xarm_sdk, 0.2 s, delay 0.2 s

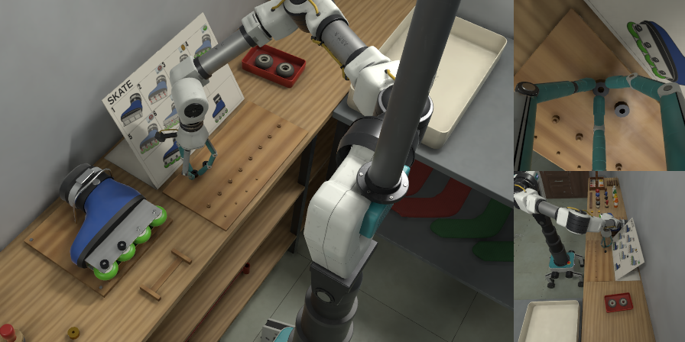R 515 -161 30, 0 0 -100, 26 -96 0, 16, tips 0 -12 199, 13 8 199, -14 7 199. Base. Camera -178 689 1487, 30 -52 -80, -84 -55 4
arm.set_servo_cartesian([514.7, -161.0, 29.5, -179.9, -0.2, 15.3])
arm.set_gripper_position(77)
arm.move_thumb(0.0, -12.1, 198.8)
arm.move_index(13.2, 7.8, 199.2)
arm.move_middle(-13.6, 7.5, 199.0)
base.move(0.0, 0.0, 0.0)

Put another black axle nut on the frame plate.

arm.set_servo_cartesian([514.3, -151.9, 103.2, -180.0, 0.1, 41.1])
arm.set_gripper_position(5)
arm.move_thumb(0.0, -2.6, 195.8)
arm.move_index(-0.7, -0.9, 193.7)
arm.move_middle(-1.0, 1.0, 194.4)
base.move(0.1, -0.2, 0.0)
